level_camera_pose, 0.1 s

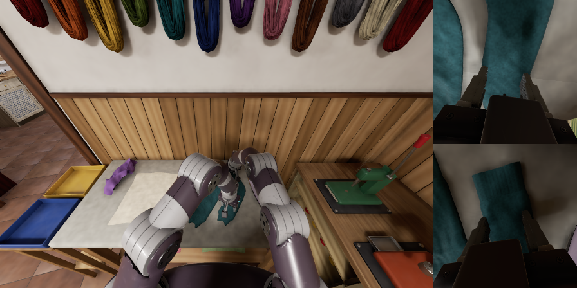R 83 737 603, -13 94 31, 93 0 38, 56. L 68 735 383, 7 99 13, 89 -1 -46, 56. Base. Camera 1625, 0 63 77, 100 0 0
R521684401487594531593500538056 L517684346507599513589499454056 B500500500

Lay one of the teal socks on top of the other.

R520685401487594530593500538056
